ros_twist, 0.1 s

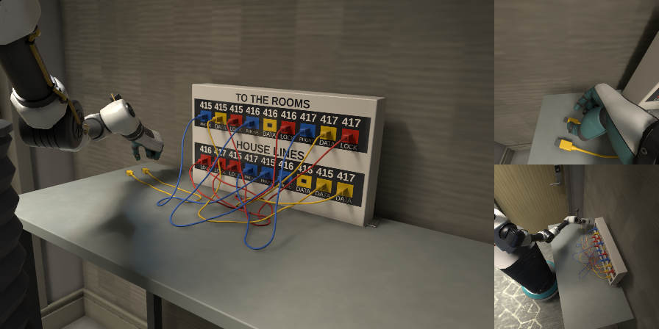R 702 -218 908, 50 29 -82, 52 -85 1, 15, tips 15 26 124, 15 67 125, 6 44 74, -9 40 66, -22 39 59. Base. Camera -527 -507 1219, 97 -2 -26, -2 -100 3

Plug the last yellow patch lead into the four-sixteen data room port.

twist: {linear: {x: -0.002, y: 0.005, z: -0.034}, angular: {x: 0.00, y: 0.00, z: 0.00}}
gripper: {position: 0.015}
thumb: {thumb_x: 0.000, thumb_y: 0.000, thumb_z: 0.000}
index: {index_x: 0.000, index_y: 0.000, index_z: 0.000}
middle: {middle_x: 0.000, middle_y: 0.000, middle_z: 0.000}
ring: {ring_x: 0.000, ring_y: 0.000, ring_z: 0.000}
little: {little_x: 0.000, little_y: 0.000, little_z: 0.000}
cmd_vel: {linear: {x: 0.000, y: 0.000}, angular: {z: 0.00}}
